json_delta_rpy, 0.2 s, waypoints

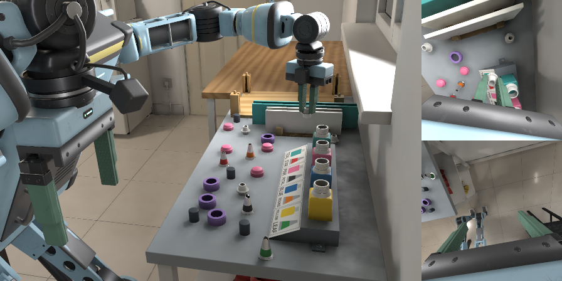R 340 -314 271, 0 0 -100, 0 -100 0, 110. L 577 398 133, 0 -1 -100, 87 -49 0, 18. Base. Camera 581 -666 515, -23 88 -41, 97 23 -5

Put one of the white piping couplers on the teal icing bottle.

{"right": {"position": {"x": -0.9, "y": 0.4, "z": -0.3}}, "left": {"position": {"x": 34.2, "y": -58.8, "z": 15.0}, "rotation": {"roll": -0.1, "pitch": -0.5, "yaw": -14.0}, "grip": 0.10}, "base": {"forward": -0.7, "left": 0.3, "turn_left": 0.0}}
